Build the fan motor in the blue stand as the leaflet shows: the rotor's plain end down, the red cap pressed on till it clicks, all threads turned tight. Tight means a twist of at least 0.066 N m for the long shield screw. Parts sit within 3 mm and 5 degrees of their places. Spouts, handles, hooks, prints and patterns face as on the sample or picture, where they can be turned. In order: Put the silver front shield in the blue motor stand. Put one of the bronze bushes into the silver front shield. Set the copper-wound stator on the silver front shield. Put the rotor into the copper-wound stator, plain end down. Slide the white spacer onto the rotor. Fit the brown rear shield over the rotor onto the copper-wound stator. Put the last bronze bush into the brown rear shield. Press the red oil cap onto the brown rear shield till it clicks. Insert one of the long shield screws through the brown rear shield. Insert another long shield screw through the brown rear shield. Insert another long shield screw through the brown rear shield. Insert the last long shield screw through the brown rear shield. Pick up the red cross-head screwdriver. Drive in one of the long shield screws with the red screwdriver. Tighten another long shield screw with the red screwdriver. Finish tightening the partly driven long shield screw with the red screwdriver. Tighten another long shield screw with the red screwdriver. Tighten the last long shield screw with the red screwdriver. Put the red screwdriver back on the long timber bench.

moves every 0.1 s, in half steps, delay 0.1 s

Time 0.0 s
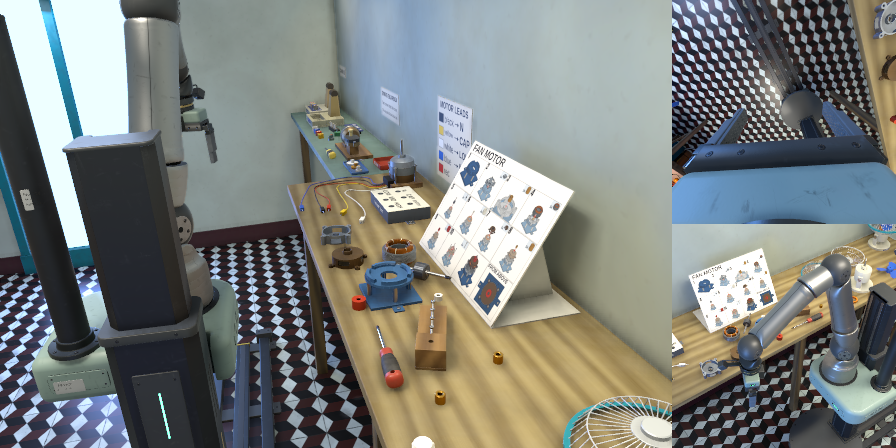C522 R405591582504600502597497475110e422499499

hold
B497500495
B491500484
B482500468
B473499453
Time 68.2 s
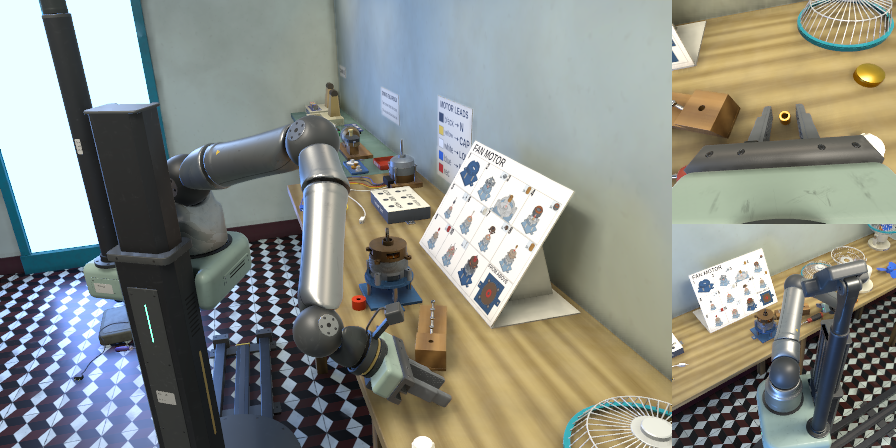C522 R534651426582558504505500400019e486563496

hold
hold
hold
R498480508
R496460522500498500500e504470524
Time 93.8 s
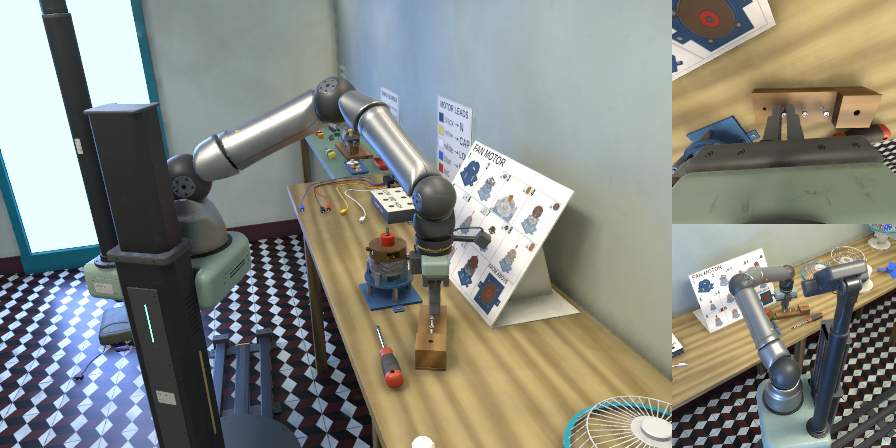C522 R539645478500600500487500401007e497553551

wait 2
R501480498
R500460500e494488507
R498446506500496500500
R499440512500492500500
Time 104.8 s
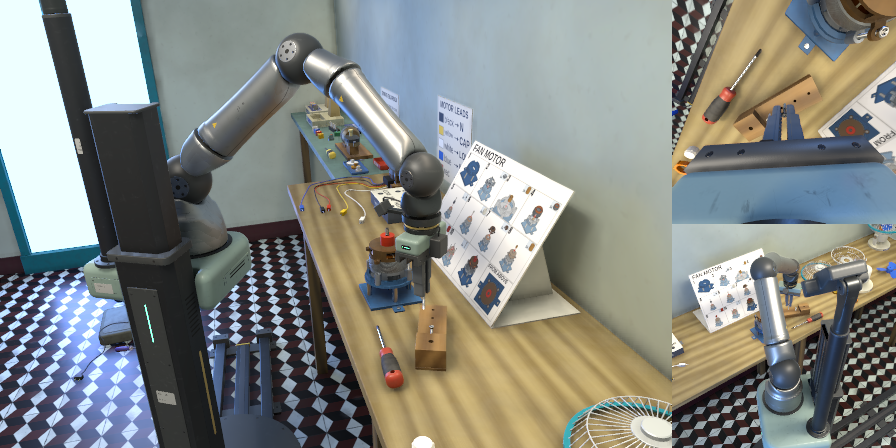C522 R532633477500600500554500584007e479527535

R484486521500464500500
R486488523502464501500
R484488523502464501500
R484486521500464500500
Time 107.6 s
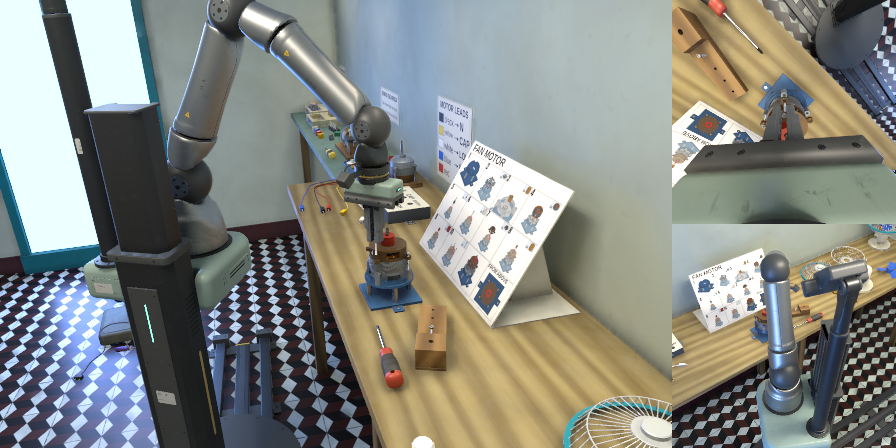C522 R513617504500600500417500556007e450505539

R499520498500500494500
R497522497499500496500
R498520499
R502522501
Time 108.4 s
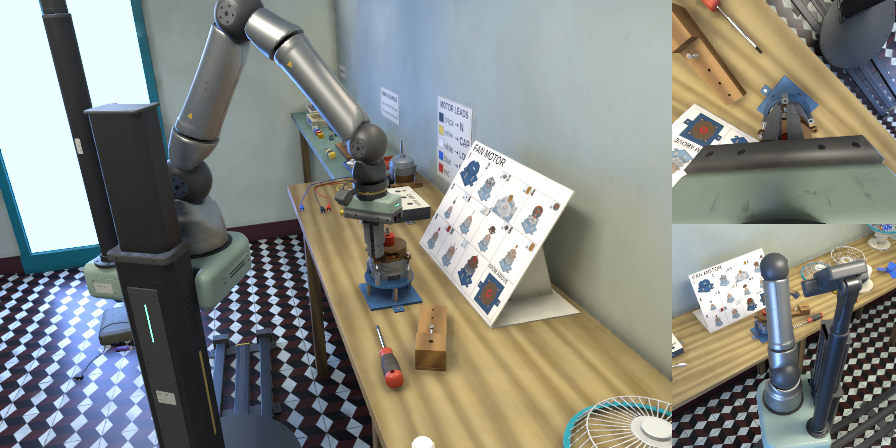C522 R513627504503600500417502556007e454507537

hold
hold
hold
R498502499
R498504499
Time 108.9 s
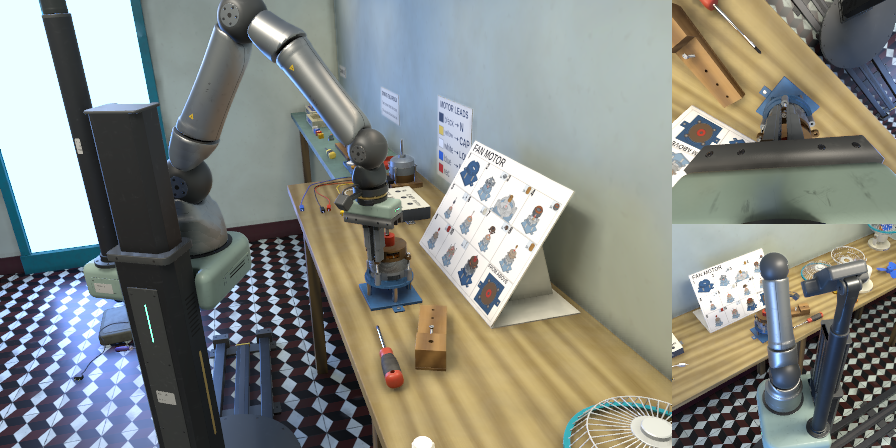C522 R513628503503600500417503556007e454507537

R500506500
R502506501
R500504500
hold
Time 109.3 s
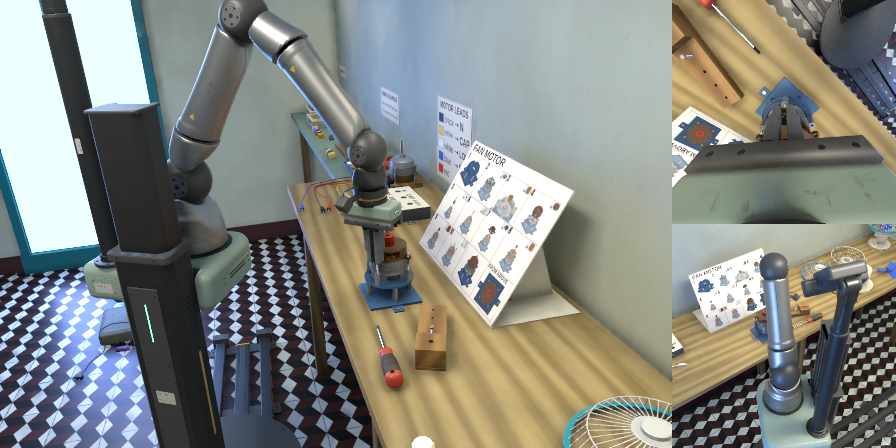C522 R513629504503600500417502556007e455508537

hold
R500502500501500498510
R500502500500500500509
hold
hold
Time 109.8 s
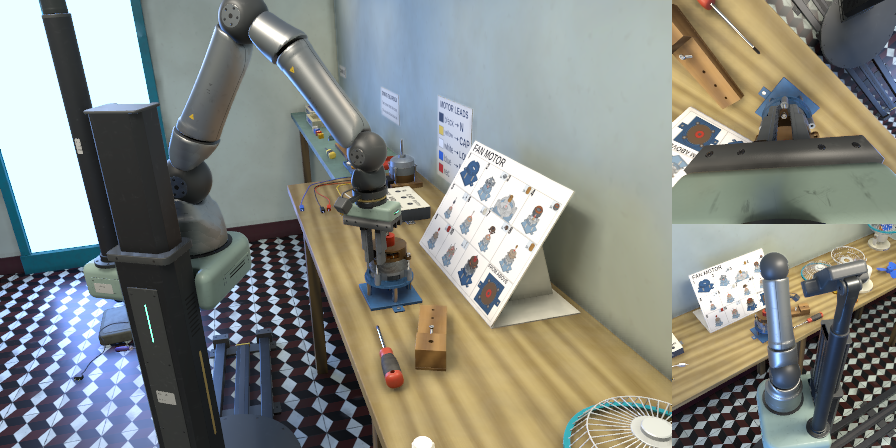C522 R513629504503600500417502556016e455508537

hold
hold
R500478500
R501456496500498500500
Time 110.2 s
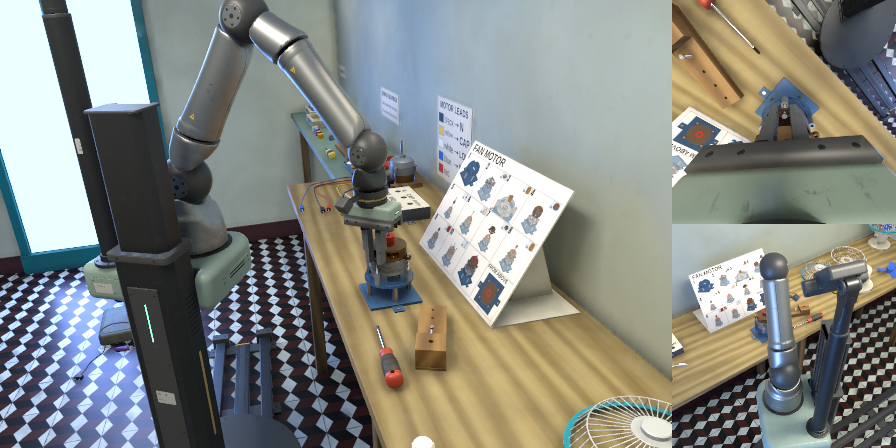C522 R513627504503600500417502556016e454507537

R510446478500492500500
R524452459500486500500
R533468439500480500500
R539492426499476502500
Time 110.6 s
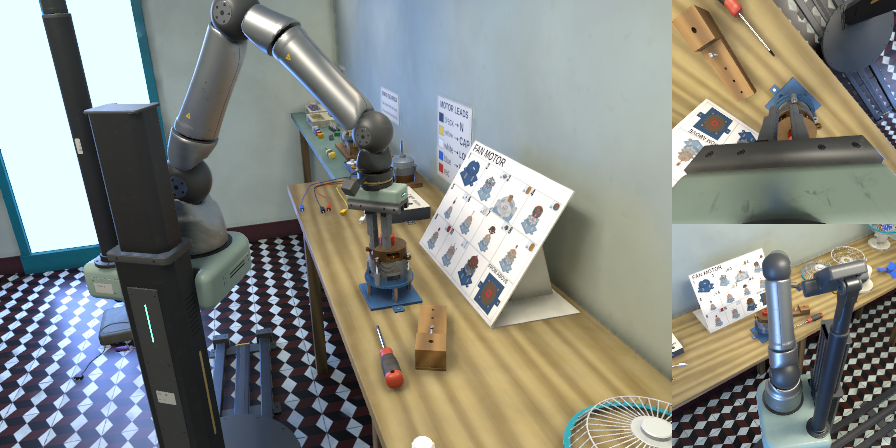C522 R517617495503600500412503547016e453507535

R542524420499474502500
R544548421499474502500
R542558420499474502500
R542560422500474500500
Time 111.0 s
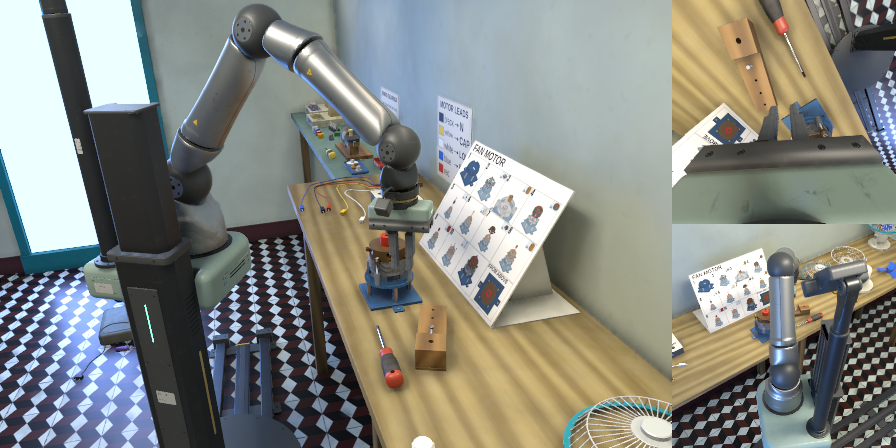C522 R527626478500600500404500529016e466518523

R538556429500476500500
R533548439500480500500
R525534455498486499500
R516522471498490499500
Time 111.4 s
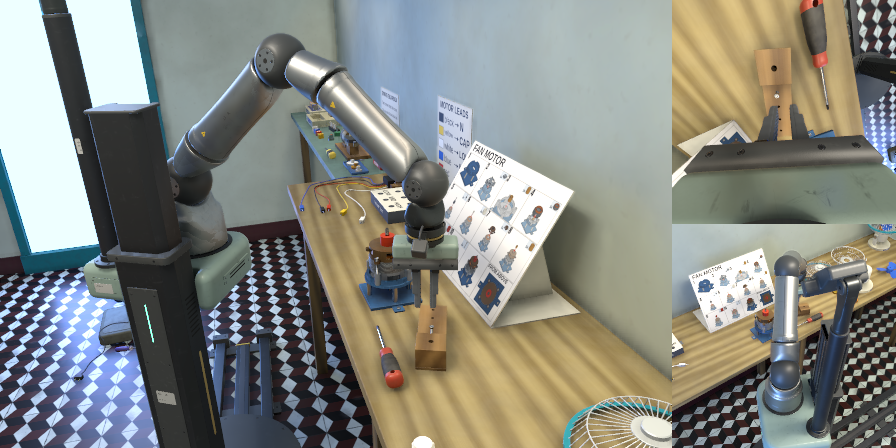C522 R534636464500600501401500514016e475529513

R509512488
R503508497
R499504502e504500507
hold
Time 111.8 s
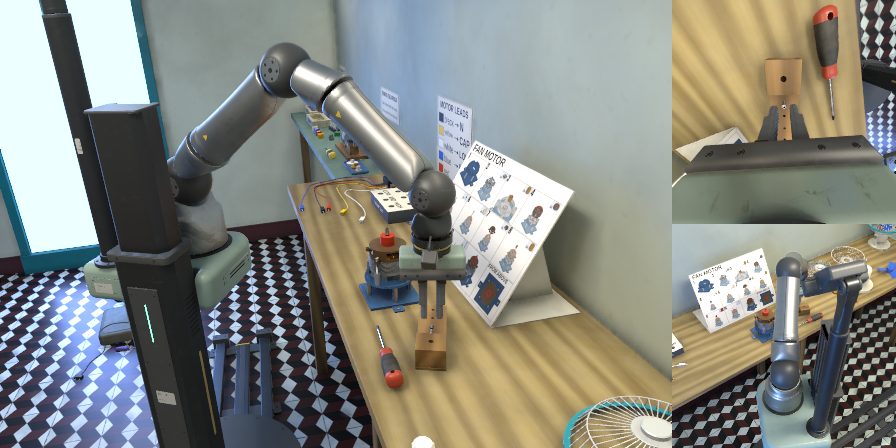C522 R535638462500600500401500512016e476531512

hold
hold
hold
hold
R500518500
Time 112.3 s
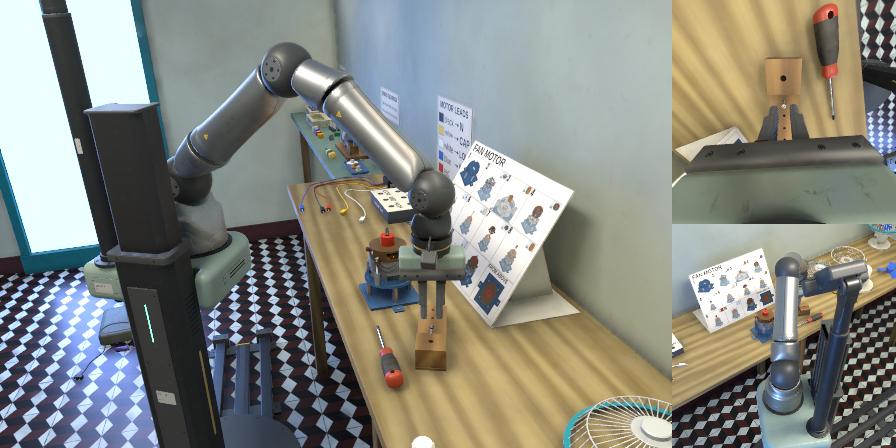C522 R535638463500600500401500512016e476531512

R500534500
R500536500
R500526500
R500514500
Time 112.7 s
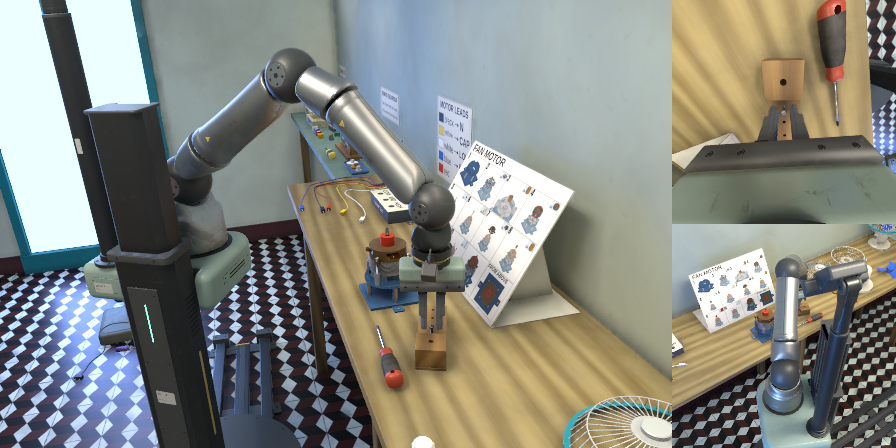C522 R535645463500600500401500512016e478535511

hold
hold
R500500500500500500484
hold
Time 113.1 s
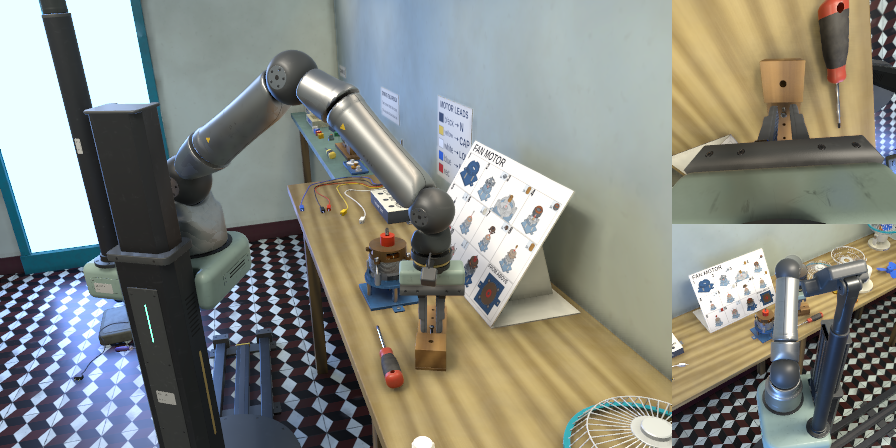C522 R535645463500600500401500512007e478535511

hold
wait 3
R502480501
R499458502
R497450505500506500500
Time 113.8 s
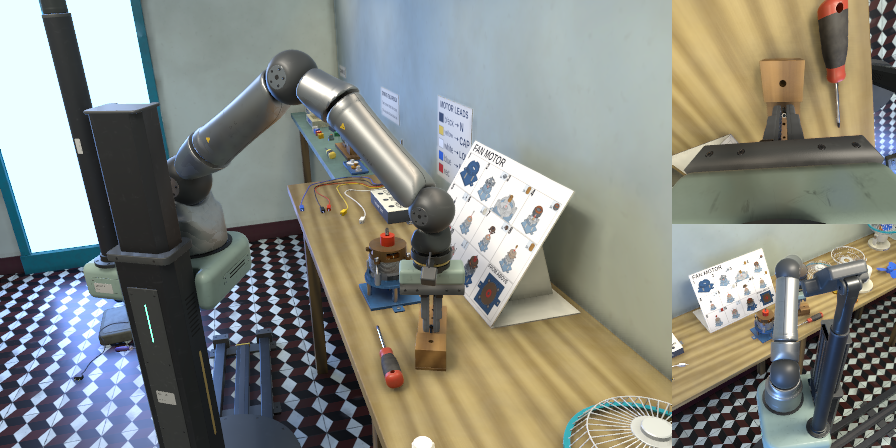C522 R535642463500600500401500512007e477533511

R495452511500512500500
R490452522500522500500
R487452532500532500500
R486454538500536500500
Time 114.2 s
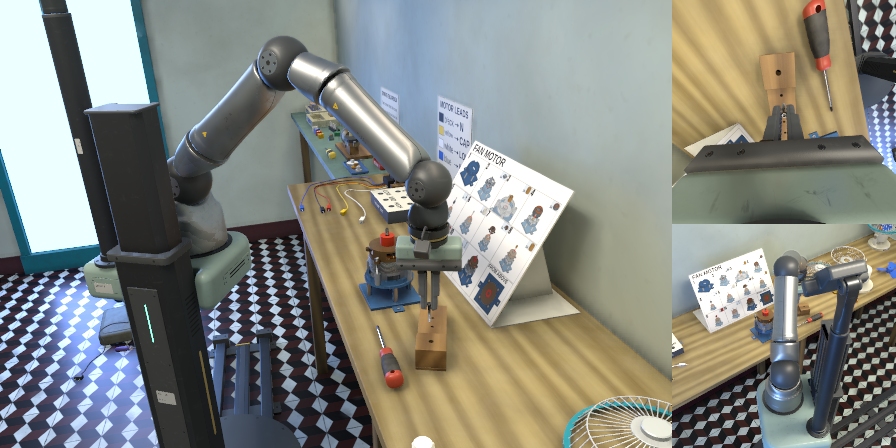C522 R533631466500600500403500525007e473525517

R483454539501536502500
R481456538501536502500
R484462537500536500500
R484468537500538500500
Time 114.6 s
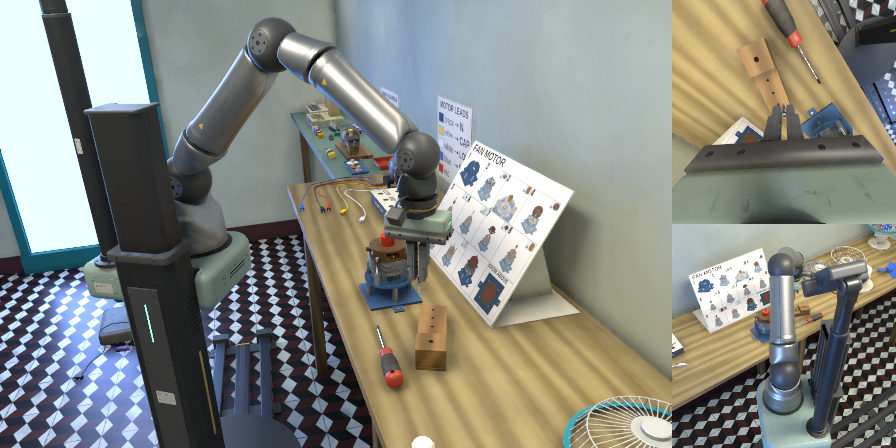C522 R530622475500600500414500551007e468518526

R484472537500538500500
R486478538500536500500
R486482538500536500500
R483488539502536501500
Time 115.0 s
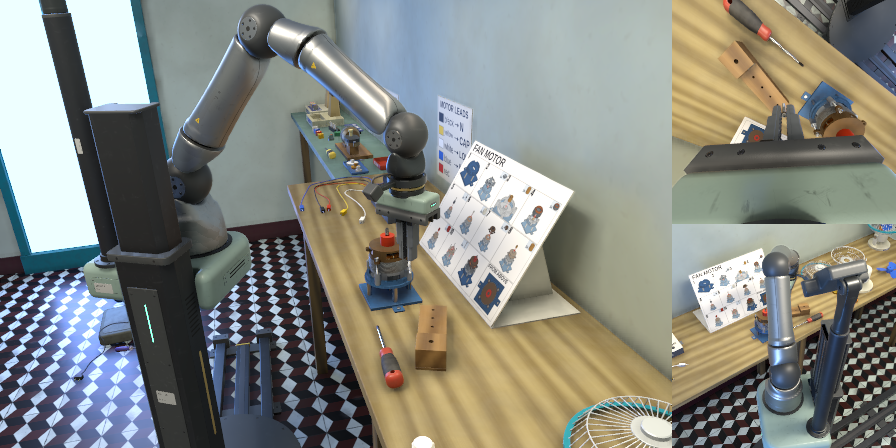C522 R526616483501600500432501573007e463513533

R484488537502536501500
R484488537499538502500
R484488537499538502500
R484490537500536500500
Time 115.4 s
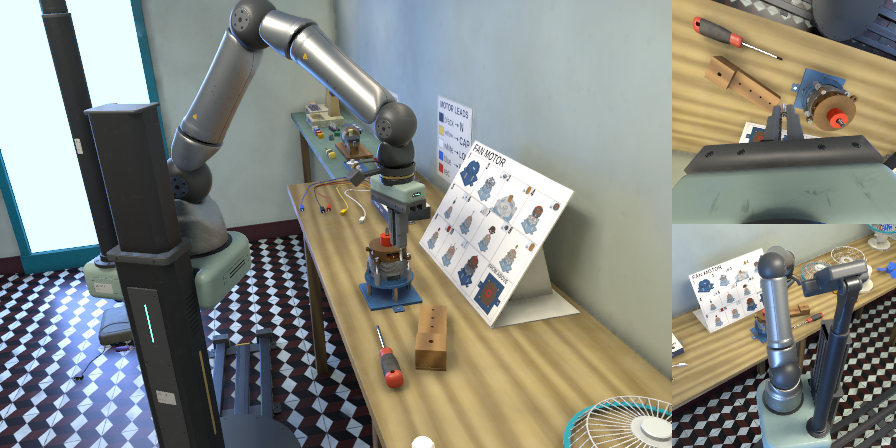C522 R523613491500600500455500590007e459509539

R484490537500536500500
R484488537500536500500
R484488537502536501500
R484488537502538501500
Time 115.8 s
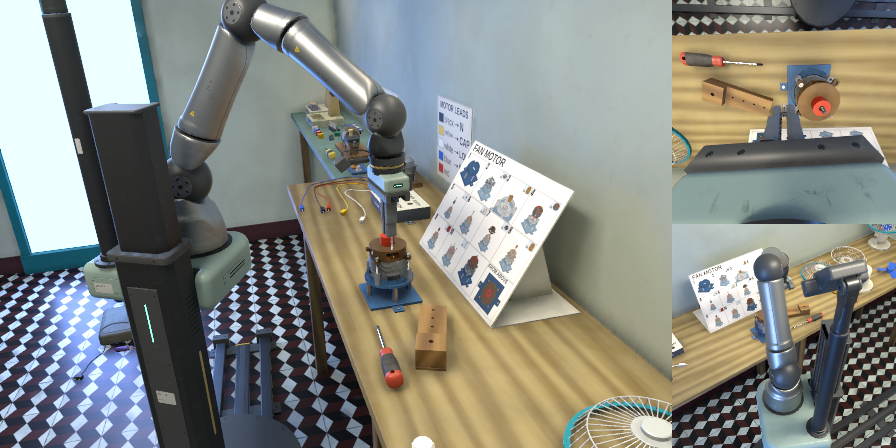C522 R519611500500600500482500598007e453506544

R486490538499538502500
R483490539499536502500
R484488537500536500500
R484488537500536500500
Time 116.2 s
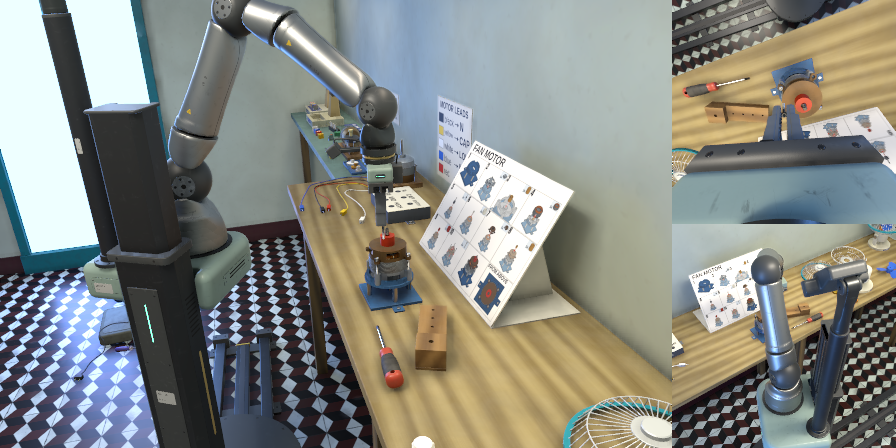C522 R515608508500600500510500599007e447503548

R484490537500538500500
R486488538500538500500
R484490537502536501500
R484500535502532501500
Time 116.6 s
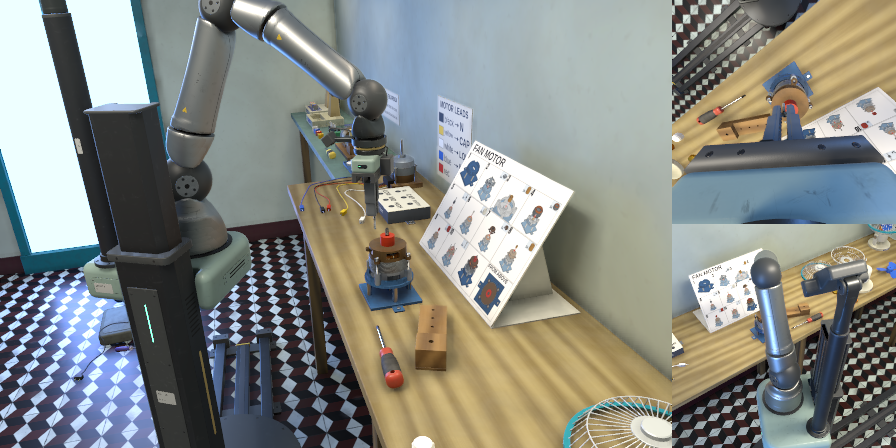C522 R512606516500600500538500592007e441501550

R486512529500530500500
R492530521500520500500
R495546511500510500500
R499546504500504500500
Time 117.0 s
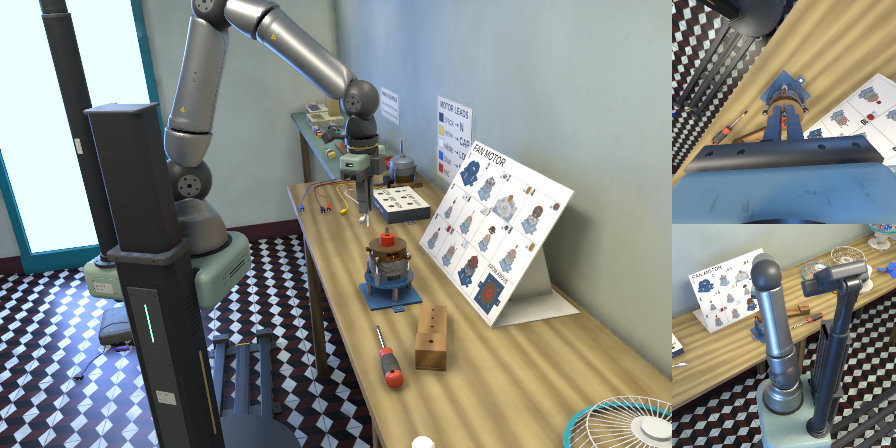C522 R509610522500600500554500584007e442501552

R499536502500502500500
R502522499
R502510499
R501504498
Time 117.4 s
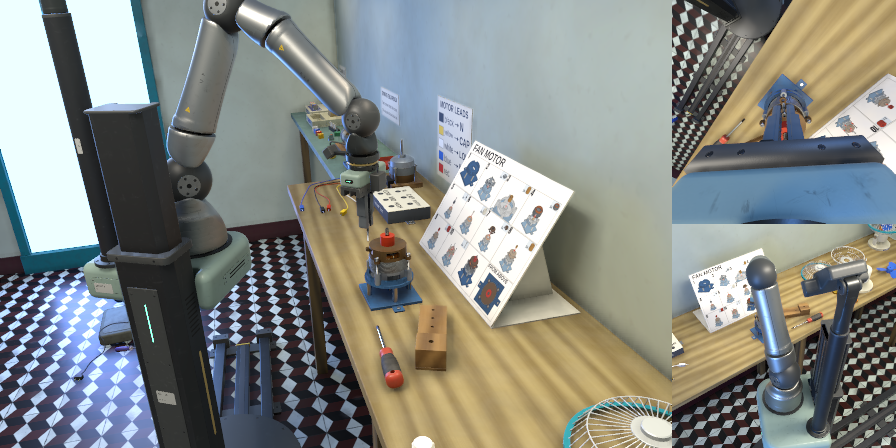C522 R510617522500600500556500583007e445503553

hold
hold
hold
R498510501503500495500
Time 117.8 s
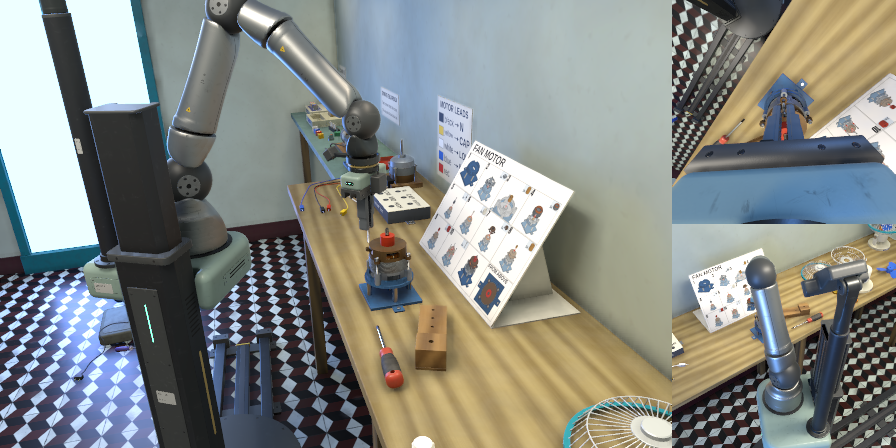C522 R510618522500600500556500583007e446503553

R496518499505500489500
R497518497
R498518499
R502522501
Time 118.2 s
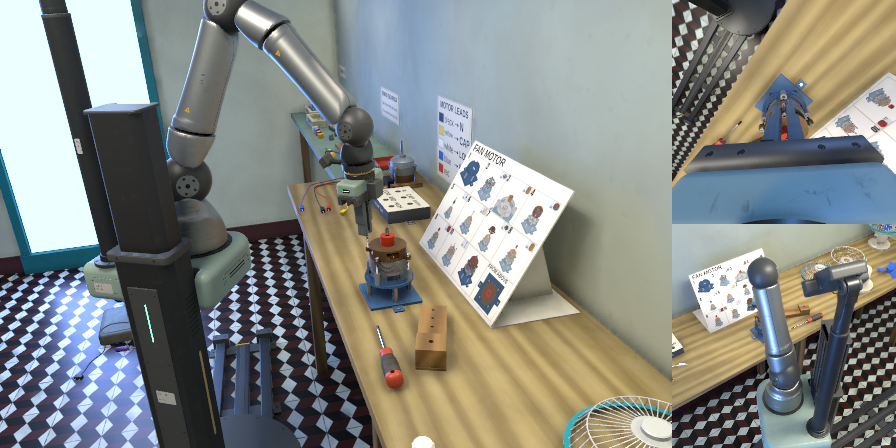C522 R509622522505600503556495583007e446503552

R500526500
R500526500501500498500
R500524500
R500514500
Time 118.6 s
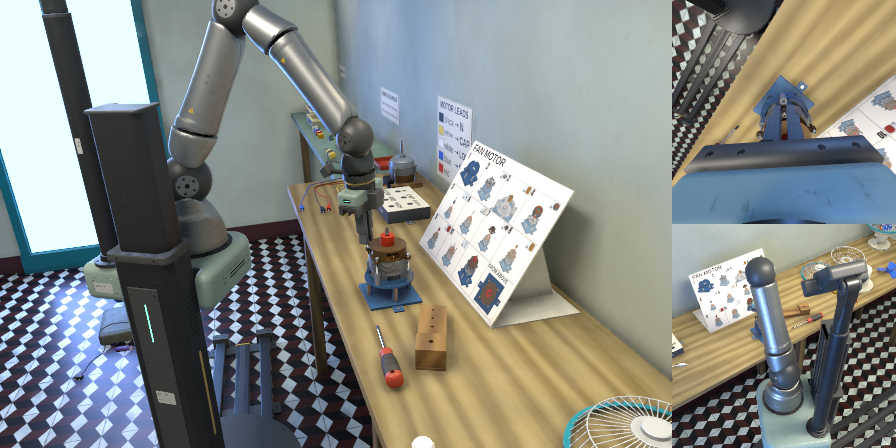C522 R509627522506600503556495583007e450505552

hold
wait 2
R500502500
R500506500
R500506500
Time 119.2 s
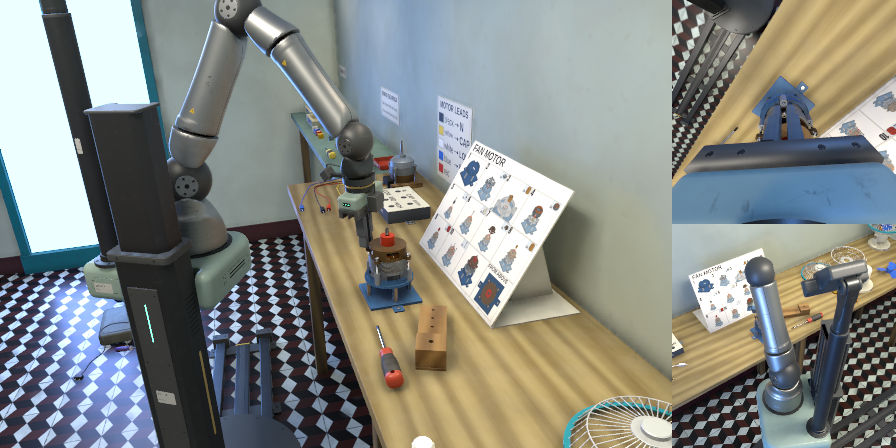C522 R509628522506600503556494583007e451505552

R502506501
R500504500
hold
hold
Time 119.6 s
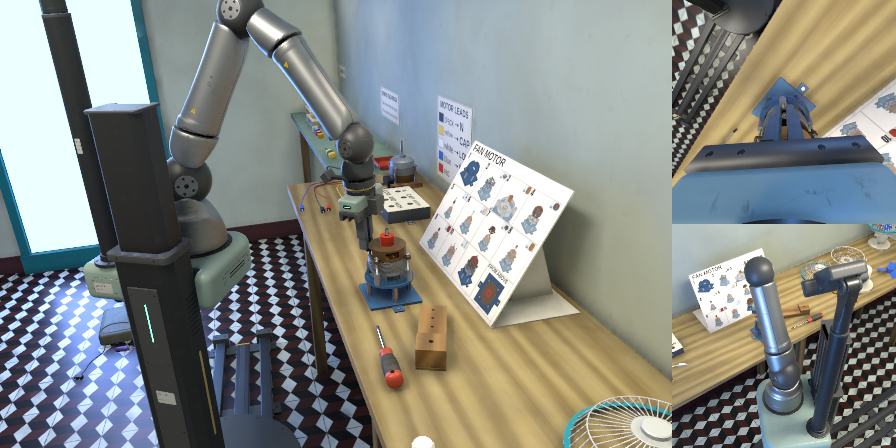C522 R509629522506600503556495583007e451505552

R500500500500500500510
R500500500500500500509
hold
hold
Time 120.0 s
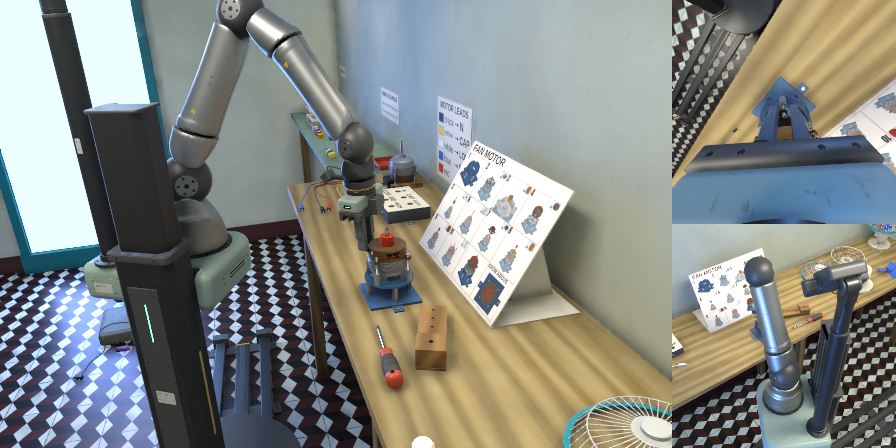C522 R509629522505600503556495583016e451505552

hold
hold
R500480500
R499458502
R496446515503506505500
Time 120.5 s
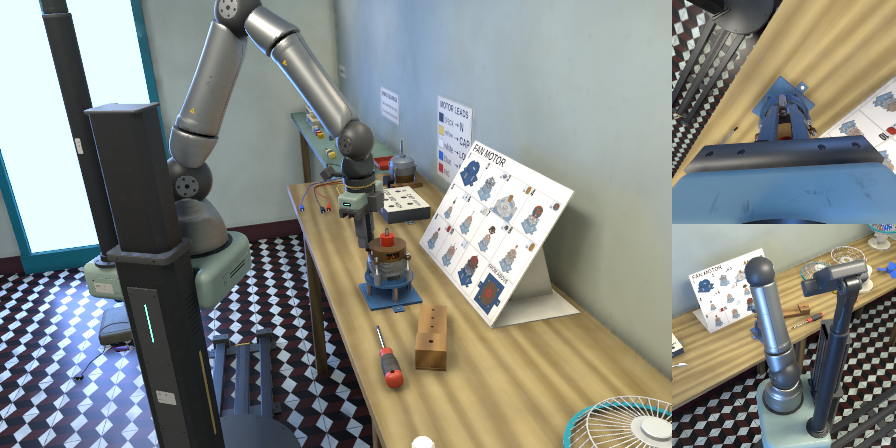C522 R509625522506600503556494583016e448504552

R492446529508510510500
R489458541510514515500
R486472544510516515500
R490484537509512513500
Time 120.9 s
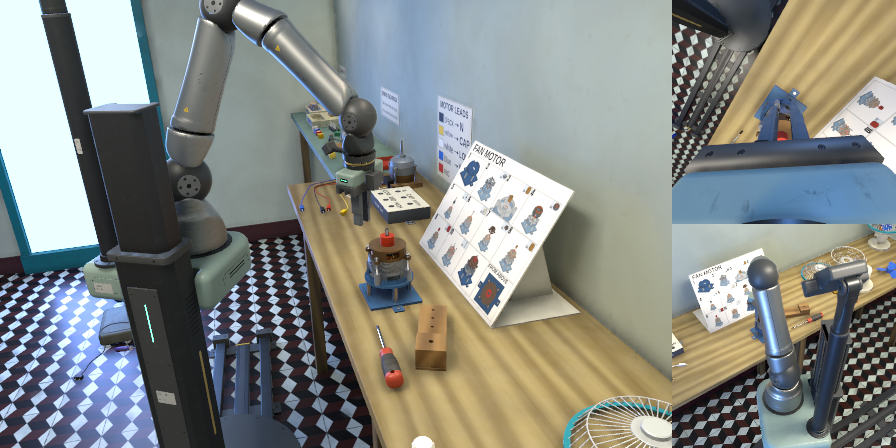C522 R507615530497600509564495576016e443502553

R493490525506508508500
R497496512503504505500
hold
hold
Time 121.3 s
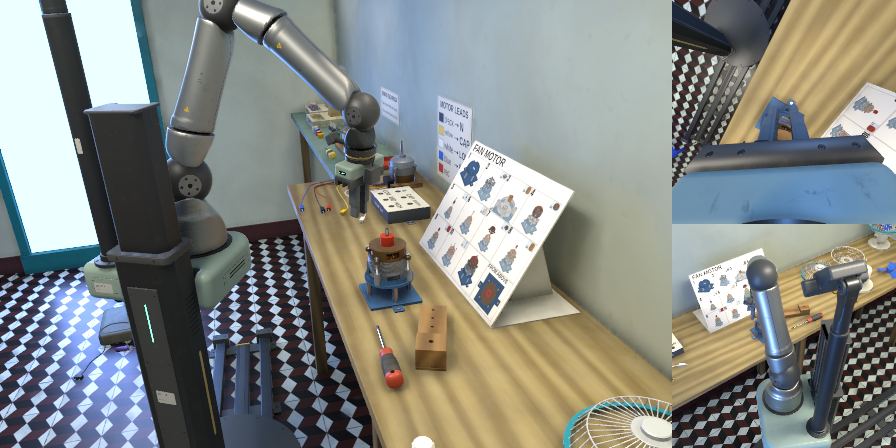C522 R506614533493599512567496574016e443502553

R500500500
hold
B498499500
B494497500
B488494501
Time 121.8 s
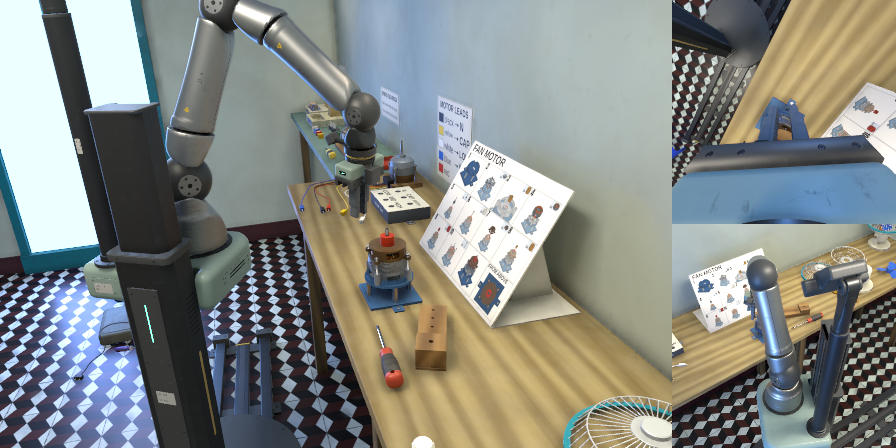C522 R506614532493599512567496574016e443502552

B481491501
B474489501
B469486501
B464483501
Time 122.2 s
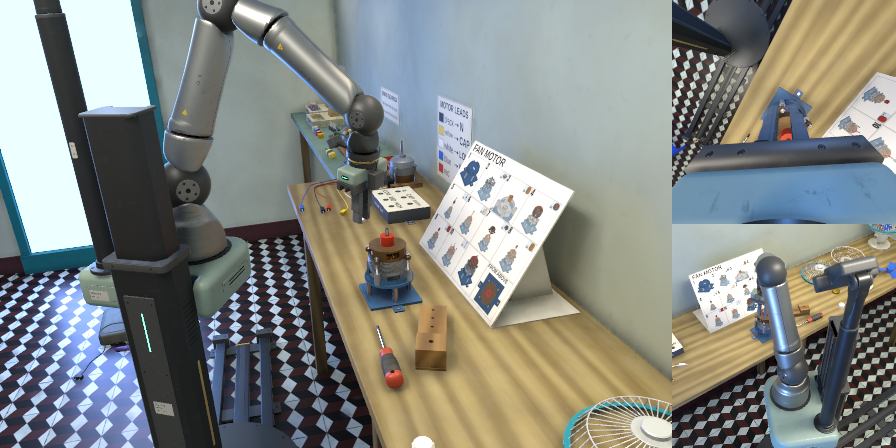C522 R507614521493599512567496574016e444502541

B458481502
B453478502
B449476502
B446476502
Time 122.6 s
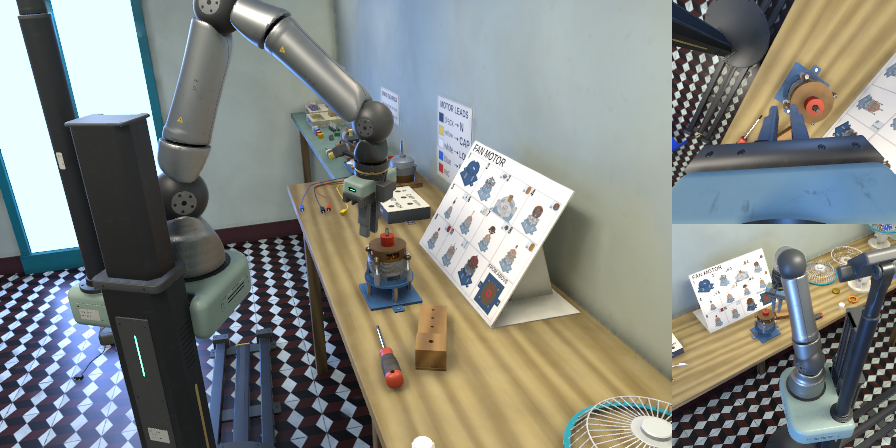C522 R511614499493599512567496575016e447502519

B442474502
B440473502
B437472503
B436471503
